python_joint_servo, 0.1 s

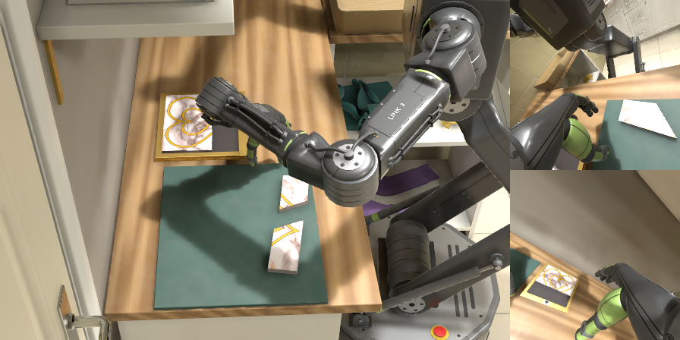R joints 122 15 -80 98 -93 100 -97, 425 19 367, 0 0 -100, 100 0 0, 96, tips 15 -12 123, 21 106 124, 4 106 125, -13 107 122, -28 104 102. L joints 66 56 -69 97 117 -94 -93, 375 228 64, -3 -5 -100, 69 72 -5, 64, tips 15 -7 124, 24 -86 125, 7 -86 125, -10 -40 66, -21 -39 60. Torso joints 382. Base. Camera 288 1382 1085, 7 -73 -68, -100 -9 -1
right.servo_j([2.135, 0.258, -1.388, 1.711, -1.627, 1.742, -1.701])
right.gripper.move(0.096)
right.move_thumb(0.015, -0.012, 0.123)
right.move_index(0.021, 0.106, 0.124)
right.move_middle(0.004, 0.106, 0.125)
right.move_ring(-0.013, 0.107, 0.122)
right.move_little(-0.028, 0.104, 0.102)
left.servo_j([1.146, 0.971, -1.196, 1.700, 2.039, -1.647, -1.615])
left.gripper.move(0.064)
left.move_thumb(0.015, -0.007, 0.124)
left.move_index(0.024, -0.086, 0.125)
left.move_middle(0.007, -0.086, 0.125)
left.move_ring(-0.010, -0.040, 0.066)
left.move_little(-0.021, -0.039, 0.060)
torso.move(0.382)
base.move(0.000, 0.000, 0.000)

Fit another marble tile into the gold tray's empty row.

left.servo_j([1.185, 0.970, -1.276, 1.743, 1.991, -1.845, -1.907])
left.move_middle(0.007, -0.087, 0.125)
